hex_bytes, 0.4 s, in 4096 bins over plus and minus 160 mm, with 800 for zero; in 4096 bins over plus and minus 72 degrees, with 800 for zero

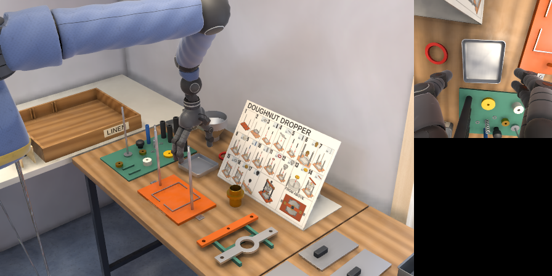R -82 963 1678, 0 100 -1, -74 -1 -67, 131, tips 0 -78 177, 15 76 178, -15 76 178. Base. Camera 1036, -2 48 88, 100 3 0

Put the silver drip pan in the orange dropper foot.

7F87FE8308038027EF229800800800800800800800800800800800800
